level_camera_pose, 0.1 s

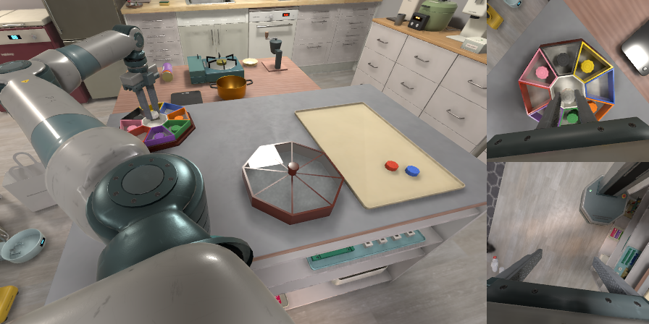R 526 242 -250, 0 100 0, -47 0 88, 128. L -347 463 746, 0 100 0, 38 0 93, 35. Base. Head 62 44. Camera 536, 0 70 72, 100 0 0
R632560187500600500453500588128 L413616436500600500538500593035 B500500500 E500500

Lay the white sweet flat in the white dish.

L413617437500600500538500593033
